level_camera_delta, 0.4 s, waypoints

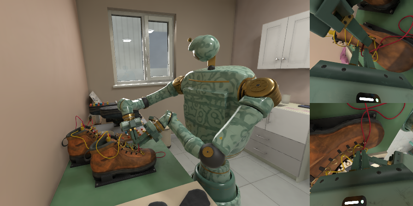R -117 374 701, 27 89 -37, 88 -8 46, 4. L -98 368 674, -80 54 -25, 47 83 29, 15. Base. Camera 1280, -1 22 97, 100 3 0

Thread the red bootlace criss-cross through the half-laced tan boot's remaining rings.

R500500500500500500496 L500500500500500500485 B500500500
